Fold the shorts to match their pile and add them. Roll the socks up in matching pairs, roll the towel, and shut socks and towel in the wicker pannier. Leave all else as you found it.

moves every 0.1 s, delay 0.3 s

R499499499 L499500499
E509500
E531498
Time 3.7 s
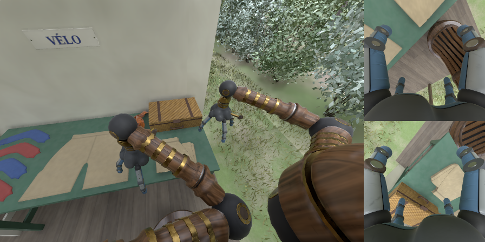C546 R556650382500600500403500477195t500390679i609500679m500609679r391500679e642590325 L456641311500600500597500523195t500610679i610500679m500390679r390500679e537612261 E488546

L499499498 E564497
E597495
E623494
E639493
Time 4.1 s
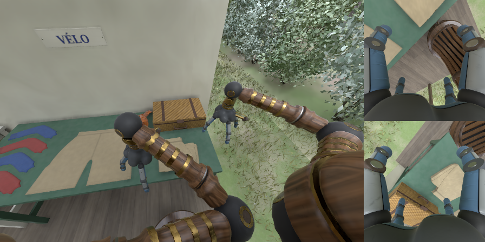C546 R562650380500600500402500481195t500390679i609500679m500609679r391500679e645590319 L459641313500600500598500519195t500610679i610500679m500390679r390500679e538612260 E490546

E641493
E630493
E606495
E572496
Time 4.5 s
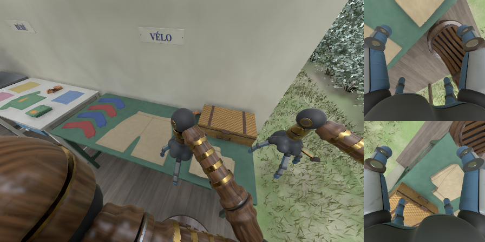C544 R624651336500600500404500527195t500390679i609500679m500609679r391500679e671591244 L502641323500600500596500472195t500610679i610500679m500390679r390500679e548612240 E517545

hold
hold
hold
hold
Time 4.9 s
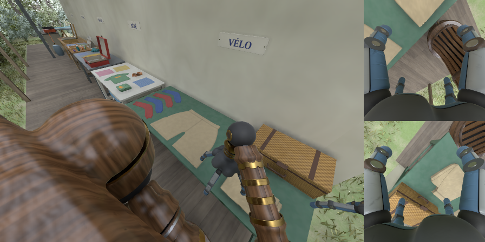C543 R661651262500600500430500572195t500390679i609500679m500609679r391500679e656591159 L548642311500600500570500428195t500610679i610500679m500390679r390500679e548613216 E547543

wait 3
B500502499
B499507496
B498514492
B498521488
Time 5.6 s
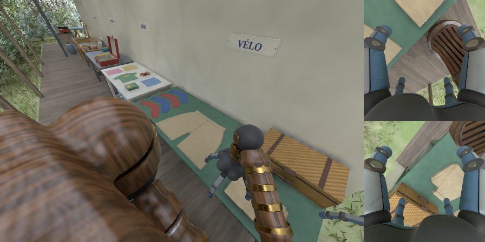C543 R662652257500600500433500574195t500390679i609500679m500609679r391500679e653592154 L551642309500600500567500426195t500610679i610500679m500390679r390500679e547613215 E549543

B497529484
B496536480
B495542477
B495547474
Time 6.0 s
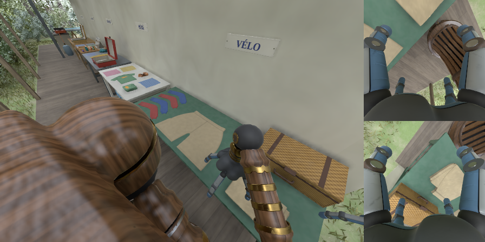C543 R661652257499600500433499574195t500390679i609500679m500609679r391500679e651591155 L550642310500600500567500426195t500610679i610500679m500390679r390500679e545613216 E549543

B495553470
B495558467
B495562465
B494565464
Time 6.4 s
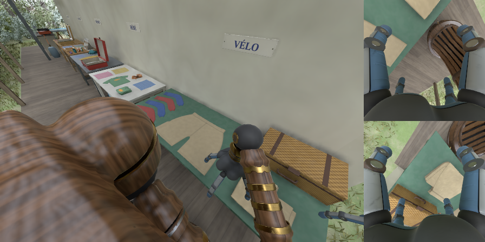C543 R661651257500600500432500574195t500390679i609500679m500609679r391500679e653591154 L551642310500600500567500426195t500610679i610500679m500390679r390500679e547613215 E549543

B494568462
B494570461
B494571460
B493572460
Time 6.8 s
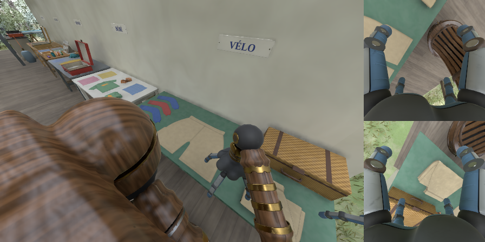C543 R661652257500600500433500574195t500390679i609500679m500609679r391500679e653591154 L551642310500600500567500426195t500610679i610500679m500390679r390500679e547613215 E549543

B494571460
B494570460
B494568461
B494565463
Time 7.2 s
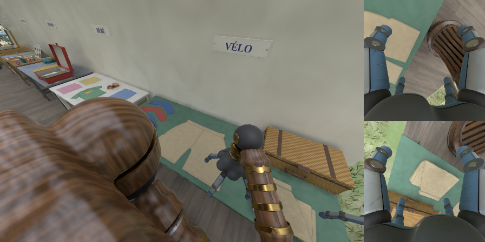C543 R662652257500600500433500574195t500390679i609500679m500609679r391500679e653592154 L551642310500600500567500426195t500610679i610500679m500390679r390500679e547613215 E549543

B494561466
B495558468
B495553470
B495548473
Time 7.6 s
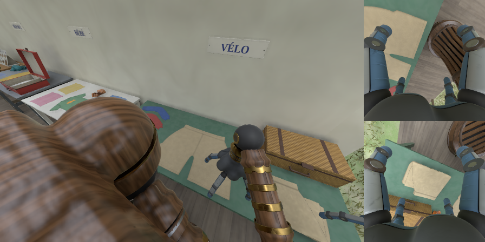C543 R662651257500600500433500574195t500390679i609500679m500609679r391500679e654592154 L551642309500600500567500426195t500610679i610500679m500390679r390500679e548613214 E549543

B496541477
B497535480
B497528484
B497522488
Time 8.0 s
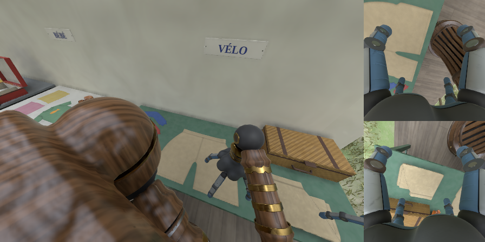C543 R662651257500600500433500574195t500390679i609500679m500609679r391500679e654592153 L552642309500600500567500426195t500610679i610500679m500390679r390500679e548613214 E549543

B498514492
B499507496
hold
hold
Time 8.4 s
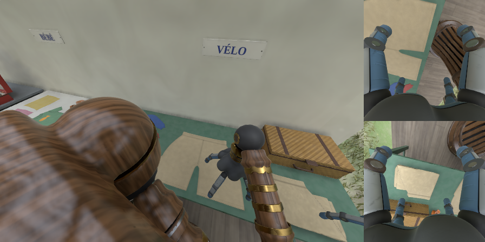C543 R662652256500600500433500574195t500390679i609500679m500609679r391500679e653592153 L552642309500600500567500426195t500610679i610500679m500390679r390500679e547613214 E549543

hold
hold
hold
E498504
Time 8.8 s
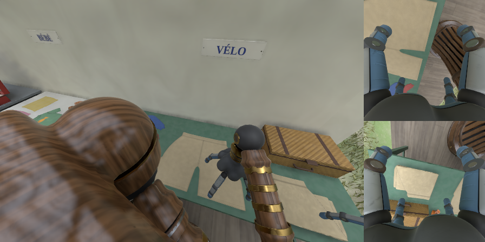C543 R662652257500600500433500574195t500390679i609500679m500609679r391500679e653592154 L551642309500600500567500426195t500610679i610500679m500390679r390500679e547613214 E549543

E485523
E468548
E456566
E458563
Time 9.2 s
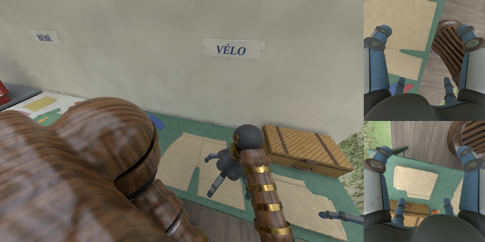C543 R662651257500600500432500574195t500390679i609500679m500609679r391500679e654591154 L551642310500600500567500426195t500610679i610500679m500390679r390500679e547613215 E549543

E472541
hold
hold
hold
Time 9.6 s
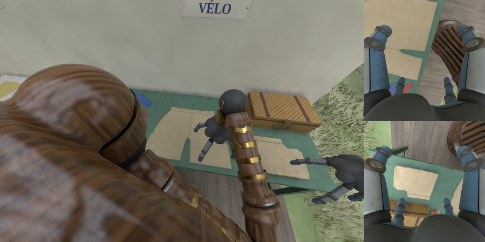C554 R657648280500600500424500564195t500390679i609500679m500609679r391500679e662588176 L540638318500600500576500435195t500610679i610500679m500390679r390500679e549609223 E541554

hold
hold
hold
Li501500500r499500500
Li508500497r492500497
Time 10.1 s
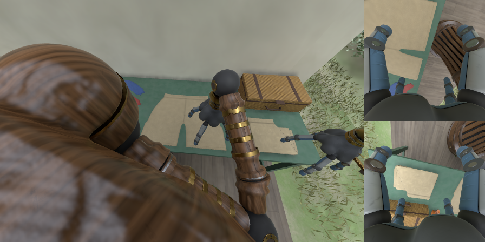C560 R653646292500600500419500559195t500390679i609500679m500609679r391500679e665586190 L534636322500600500581500441195t500610679i610500679m500390679r390500679e549607228 E537560

Li520500490r480500490
Li530500483r476500487
Li522500487r478500487
Li515500489r484500489
Li509500493r489500491
Lr492500494
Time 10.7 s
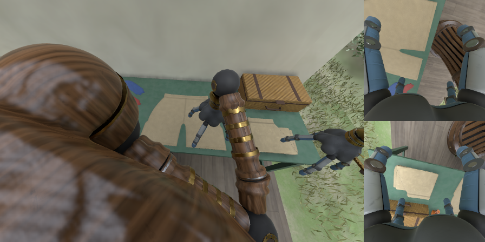C560 R653646292500600500419500559195t500390679i609500679m500609679r391500679e665586190 L534636322500600500581500441195t500610679i634500667m500390679r369500669e549607228 E537560

hold
hold
hold
L499500500
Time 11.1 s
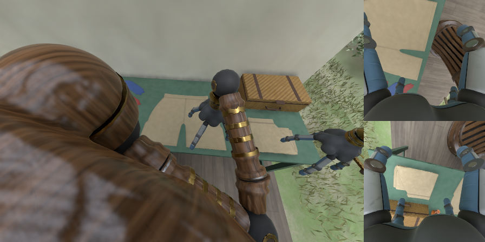C560 R653646292500600500419500559195t500390679i609500679m500609679r391500679e665586190 L534636322500600500581500441195t500610679i646500658m500390679r354500657e549607228 E537560

L499501501501501500500
L499501502501502500500
L499501503501502500500
L500502504502502500500
L500503505502502500500e496509502
L500503505502503500500e496511503
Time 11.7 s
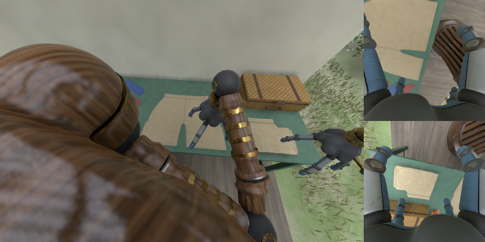C560 R653646292500600500419500559195t500390679i609500679m500609679r391500679e665586190 L534637322500600501580501440195t500610679i646500657m500390679r354500657e549608228 E537560

L500503506503503500500e495511502
L500503507503504500500e496510501
L500504507503504500500e495510502
L500505508504505500500e493512502
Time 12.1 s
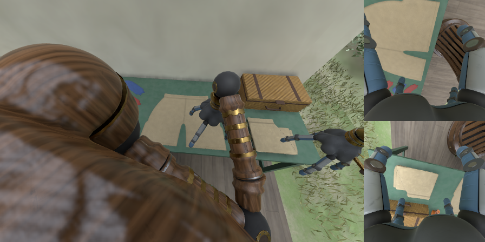C560 R653646292500600500419500559195t500390679i609500679m500609679r391500679e665586190 L535638325499600504577503437195t500610679i646500657m500390679r354500657e547611229 E537560

L501505509504505500500e493514503
L502505509504505500500e493514504
L502505510504506500500e492515504
L502506510504507500500e492515504
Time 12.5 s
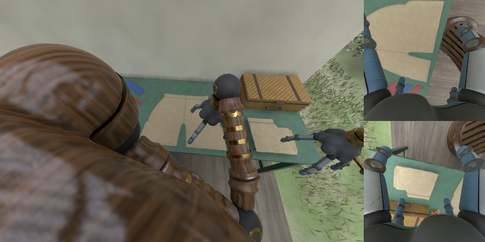C560 R653646292500600500419500559195t500390679i609500679m500609679r391500679e665586190 L535640328499600509573507432195t500610679i646500657m500390679r354500657e545616229 E537560

L501506511505507500500e491516504
L501506511505507501500e489518505
L502506512505507501500e489518506
L503507513505507501500e488518506
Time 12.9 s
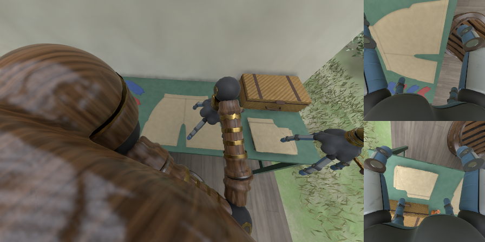C560 R653646292500600500419500559195t500390679i609500679m500609679r391500679e665586190 L537643332499599514567511427195t500610679i646500657m500390679r354500657e542622231 E537560

L503507513505508500500e488519507
L503507513506509500500e486520507
L503508513506509501500e485520508
L503508514506510501500e484520509
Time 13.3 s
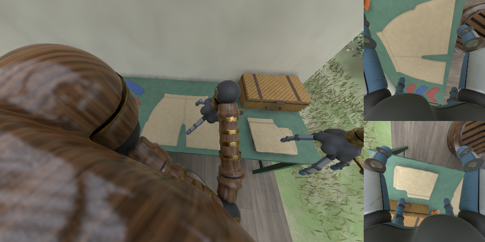C560 R653646292500600500419500559195t500390679i609500679m500609679r391500679e665586190 L539646339499597523557519420195t500610679i646500657m500390679r354500657e537630234 E537560

L503508514506510501500e484520510
L503508514506510502500e483520511
L504508514506510502500e482520512
L504508515506511502500e481520513
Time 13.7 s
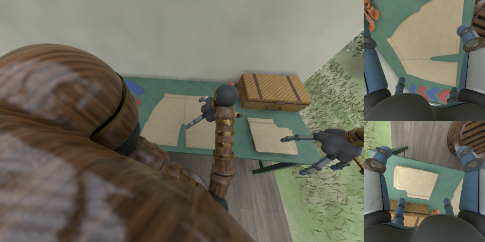C560 R653646292500600500419500559195t500390679i609500679m500609679r391500679e665586190 L541649345501595531545527415195t500610679i646500657m500390679r354500657e530639237 E537560

L504508515505511502500e481520514
L504509514505512502500e480519515
L503509515506512502500e478519515
L503509515506512502500e477519516
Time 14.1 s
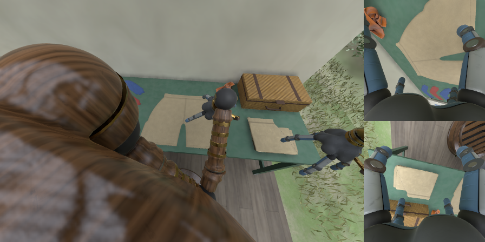C560 R653646292500600500419500559195t500390679i609500679m500609679r391500679e665586189 L543653352503592539529536412195t500610679i646500657m500390679r354500657e522648242 E537560

L503509514505512502500e477518517
L503510514505512502500e477518518
L503510515505513503500e476517519
L503510515505513503500e475516520
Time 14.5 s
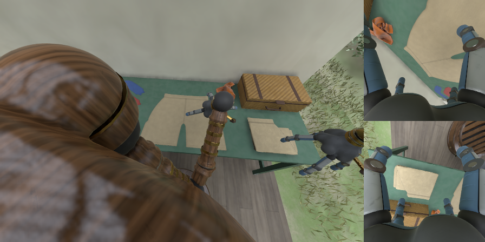C560 R653646292500600500419500559195t500390679i609500679m500609679r391500679e665586189 L545657359506589545512544411195t500610679i646500657m500390679r354500657e513657249 E537560

L503509514505513503500e474515521
L502510514505513503500e473514522
L501510514505513503500e473513523
L501510514505513504500e473512523
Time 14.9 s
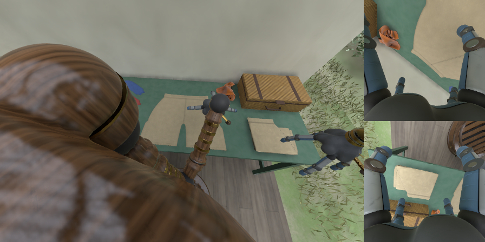C560 R653646292500600500419500559195t500390679i609500679m500609679r391500679e665586189 L547661365510586549494550414195t500610679i646500657m500390679r354500657e502664257 E537560

L501510514504514504500e473510524
L500510513504514504500e472508525
L498510513504513504500e471507526
L498510513504513504500e472506526
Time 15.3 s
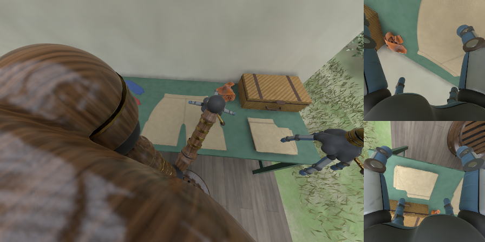C560 R653646292500600500419500559195t500390679i609500679m500609679r391500679e666586189 L549666371515583553475555421195t500610679i646500657m500390679r354500657e489670266 E537560

L497510514503513504500e473504526
L497510514503513504500e473503527
L496510513503513504500e472501527
L494509513503513505500e472499527
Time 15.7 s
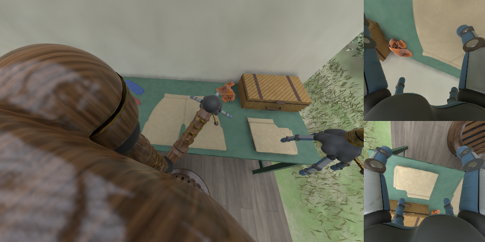C560 R653646292500600500419500559195t500390679i609500679m500609679r391500679e666586189 L550671378521581555453557433195t500610679i646500657m500390679r354500657e476673278 E537560

L494508513502513505500e473497528
L494508513502513505500e473496528
L492507513502513504500e472495528
L491506514502513504500e472493529
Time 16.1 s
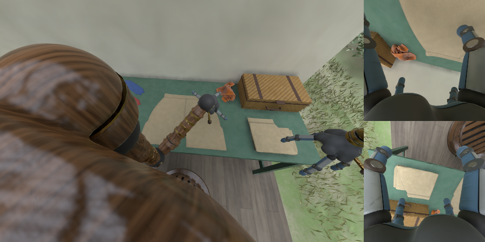C560 R653646292500600500419500559195t500390679i609500679m500609679r391500679e666586189 L548675384525581554437555446195t500610679i646500657m500390679r354500657e463674290 E537560

L491506514502512505500e473491530
L490505513502512505500e474489530
L490504513501512505500e474488530
L489503514501511505500e475486530
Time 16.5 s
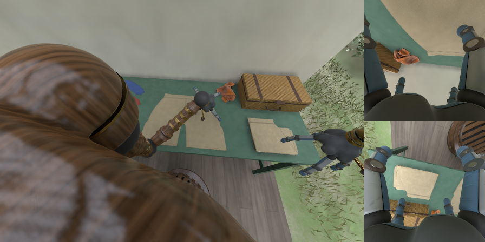C560 R653646292500600500419500559195t500390679i609500679m500609679r391500679e666586189 L546678390528581551423551461195t500610679i646500657m500390679r354500657e450671302 E537560

L489502514501511504500e475484530
L488501514501511504500e476483530
L487500514501510505500e477481530
L488499514501510505500e479479529
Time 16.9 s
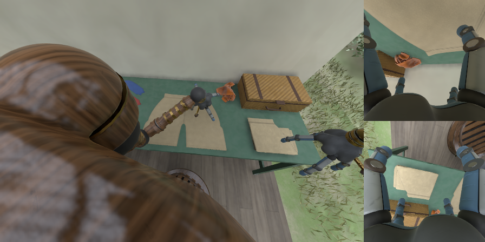C560 R653646292500600500419500559195t500390679i609500679m500609679r391500679e666586189 L542680396530582548414545476195t500610679i646500657m500390679r354500657e439666314 E537560

L488498514500510504500e480478528
L487497514500509504500e480477528
L487498513500509504500e481476527
L488500510499509505500e483475526
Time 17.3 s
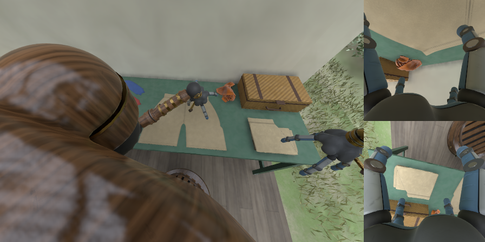C560 R654646292500600500419500559195t500390679i609500679m500609679r391500679e666586188 L537681402531584544408539491195t500610679i646500657m500390679r354500657e428658326 E537560

L488501509498509505500e484475525
L487504508497508504500e484474524
L486507506496507505500e485473523
L485508505495507505500e487473521
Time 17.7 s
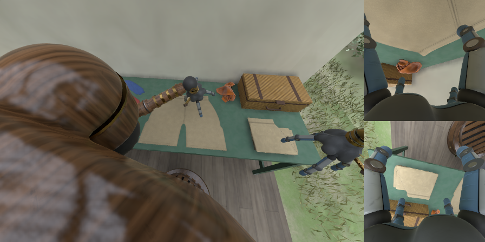C560 R654646292500600500419500559195t500390679i609500679m500609679r391500679e666586188 L532680406531587539405532503195t500610679i646500657m500390679r354500657e419648337 E537560

L483510504495507505500e487473520
L481511504495506505500e488472519
L480510505495504506500e490472519
L480508505495504505500e492472518
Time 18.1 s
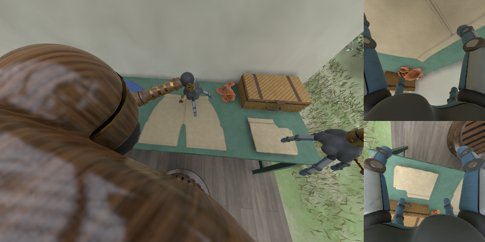C560 R654646292500600500419500559195t500390679i609500679m500609679r391500679e666586188 L526684409528591531404525512195t500610679i646500657m500390679r354500657e412636347 E537560

L479506506495504505500e492472517
L478505507494503505500e493472516
L479504507495502504500e495472516
L478502508495501504500e495472515
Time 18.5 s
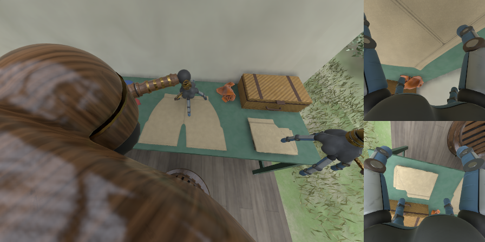C560 R654646291500600500419500559195t500390679i609500679m500609679r391500679e666586188 L519688411523594523403519517195t500610679i646500657m500390679r354500657e406624354 E537560

L478500508496501504500e496473513
L478499509496501504500e496473512
L478499508496500504500e497473512
L478498509496499504500e498475511
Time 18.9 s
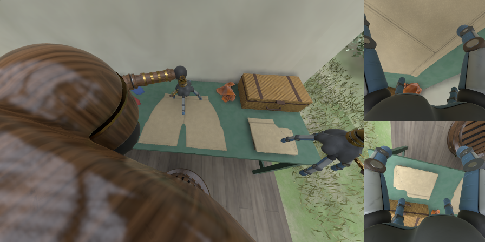C560 R654646291500600500419500559195t500390679i609500679m500609679r391500679e666586188 L508690414517598514403514519195t500610679i646500657m500390679r354500657e402612360 E537560

L479496509497499503500e499475510
L479496509497499503500e499476509
L480495510497499503500e500476509
L480495510497499503500e501478508
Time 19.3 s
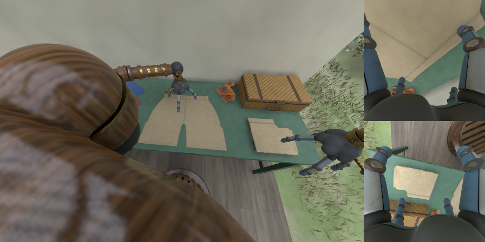C560 R654646291500600500419500559195t500390679i609500679m500609679r391500679e666586188 L499690418511599509402509518195t500610679i646500657m500390679r354500657e400601364 E537560

L481494509498498503500e501479507
L481494509498498502500e500479506
L482493508498498502500e501480506
L483492509498498502500e501481505
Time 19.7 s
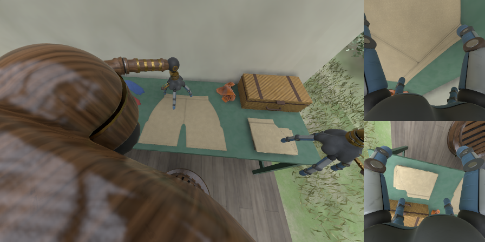C560 R654646291500600500419500559195t500390679i609500679m500609679r391500679e666586188 L490689422507600505401506516195t500610679i646500657m500390679r354500657e398590367 E537560

L485492509499498502500e502482505
L485493508499498502500e503484505
L486493508499498501500e502484504
L487492508499498501500e503486504
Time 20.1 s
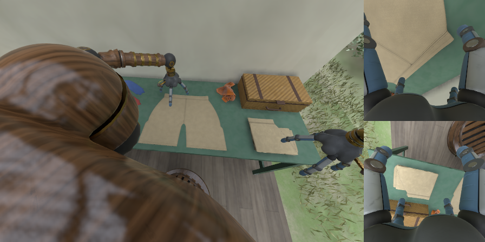C560 R654646291500600500419500559195t500390679i609500679m500609679r391500679e666586188 L482686426504600502401504512195t500610679i646500657m500390679r354500657e398581369 E537560

L488492506499498501500e504488504
L489492506500498501500e504489504
L490493506500498501500e503490503
L491493505e503490503
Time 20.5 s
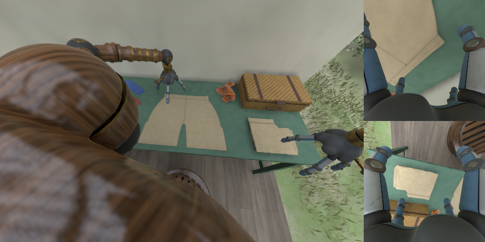C560 R654646291500600500419500559195t500390679i609500679m500609679r391500679e666586188 L476683430502600500400502509195t500610679i646500657m500390679r354500657e397574370 E537560

L492493505500499501500e504493503
L493495503500499501500e504495503
L494495503500499501500e504494503
L495496502500499500500e504496503
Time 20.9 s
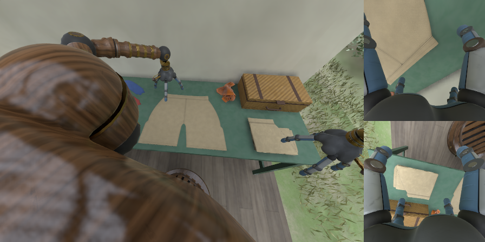C560 R654646291500600500419500559195t500390679i609500679m500609679r391500679e666586188 L472681432501600500400501507195t500610679i646500657m500390679r354500657e397569370 E537560

L496495502500499500500
L497497500
L498498500
hold
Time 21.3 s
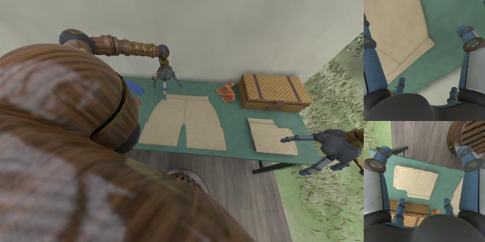C560 R654646291500600500419500559195t500390679i609500679m500609679r391500679e666586188 L470679434500600500400500505195t500610679i646500657m500390679r354500657e398566370 E537560

hold
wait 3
L500498497
hold
hold
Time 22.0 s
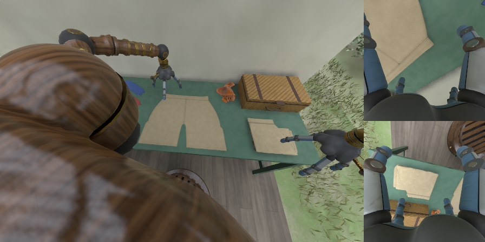C560 R654647291500600500419500559195t500390679i609500679m500609679r391500679e666586188 L469679435500600500400500505195t500610679i646500657m500390679r354500657e397566370 E537560

hold
Ri503500499r497500499
Ri512500495r488500495
Ri521500490r479500490
Ri528500484r472500484
hold
